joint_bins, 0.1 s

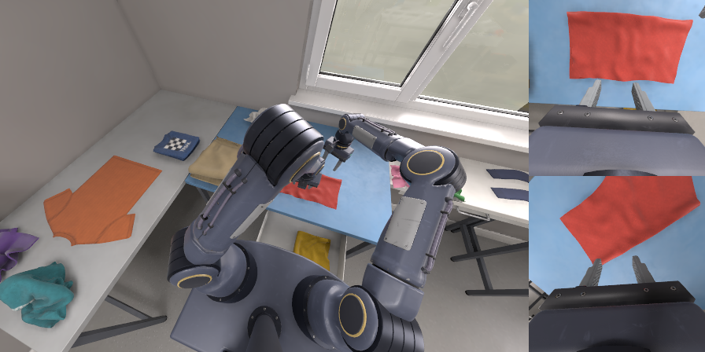R joints 1 65 23 57 -39 73 -125, 610 -106 910, -8 5 -100, 47 88 0, 56. L joints -55 55 -34 103 7 25 24, 466 -8 907, 26 -1 -97, -3 -100 0, 56. Torso joints 554. Base. Camera 41 21 1556, 53 18 -83, 32 -95 0

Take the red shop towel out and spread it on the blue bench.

125 133 128 126 125 127 119 129 130 133 131 128 129 121 128 130 128 128 128 128
